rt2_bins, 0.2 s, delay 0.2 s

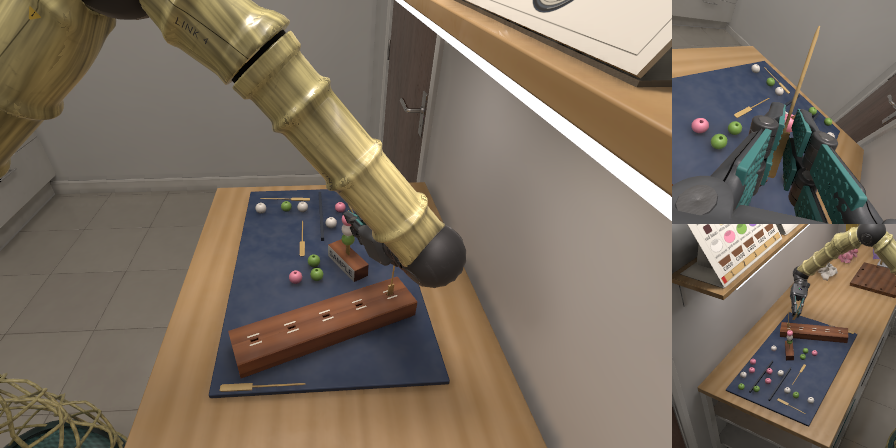R 448 -788 208, 70 60 -38, 70 -66 26, 11. Base. Camera -141 -918 647, 77 23 -59, 29 -96 0

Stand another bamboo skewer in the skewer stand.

0 112 121 115 156 123 125 255 128 128 128
